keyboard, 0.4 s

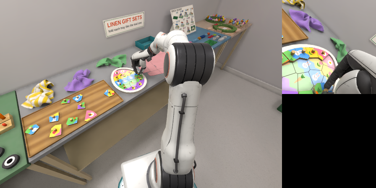R -21 529 706, -5 100 4, -85 -6 52, 0, tips 21 51 176, 23 79 178, 10 64 89, -14 61 80, -31 59 72. Base. Camera 583, 0 74 68, 100 0 0

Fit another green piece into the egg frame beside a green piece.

> f2
